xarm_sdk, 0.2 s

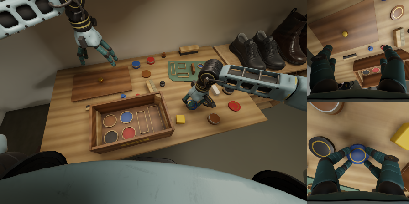R 433 -168 820, 0 0 -100, -50 86 0, 31, tips 19 -24 130, 19 24 130, -19 23 130, -19 -23 130. L 512 270 995, 0 0 -100, 0 -100 0, 112, tips 19 66 131, 19 -66 131, -19 -66 131, -19 66 131. Base. Camera 120 6 1348, 50 4 -87, 8 -100 0
right.set_servo_cartesian([432.7, -167.9, 820.3, -179.8, 0.2, -149.8])
right.set_gripper_position(236)
right.move_thumb(19.2, -23.5, 129.9)
right.move_index(18.6, 23.7, 129.9)
right.move_middle(-18.6, 23.1, 129.9)
right.move_ring(-18.6, -23.3, 130.1)
left.set_servo_cartesian([512.3, 270.2, 995.0, 179.8, -0.1, 0.0])
left.set_gripper_position(850)
left.move_thumb(18.6, 66.1, 131.0)
left.move_index(18.6, -66.1, 131.0)
left.move_middle(-18.6, -66.1, 131.0)
left.move_ring(-18.6, 66.1, 131.0)
base.move(0.0, 0.0, 0.0)

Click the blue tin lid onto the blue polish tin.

right.set_servo_cartesian([435.7, -170.2, 831.6, -179.9, 0.2, -149.8])
right.set_gripper_position(123)
right.move_thumb(19.0, -14.5, 127.6)
right.move_index(18.6, 7.0, 125.1)
right.move_middle(-18.6, 7.4, 125.1)
right.move_ring(-18.6, -7.1, 125.3)
left.set_servo_cartesian([512.5, 270.0, 995.3, 179.9, -0.1, 0.0])
